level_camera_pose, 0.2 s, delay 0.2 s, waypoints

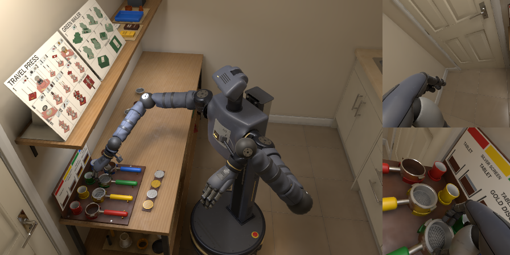R -505 1378 1145, -1 100 -1, -84 -1 -55, 52, tips 15 13 124, 24 80 125, 6 80 124, -10 40 66, -21 39 60. L 84 956 709, 0 100 0, 84 0 55, 96, tips 15 12 123, 21 -106 124, 4 -106 125, -13 -107 122, -28 -104 102. Base. Camera 1440, -1 66 75, 100 1 0
R374844536499600499416499445052t500500500i500500500m500500500r500500500l500500500 L521739427500600500584500555096t500500500i500500500m500500500r500500500l500500500 B500500500

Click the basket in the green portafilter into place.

R374849536498600500416498445052m500501501r499500500
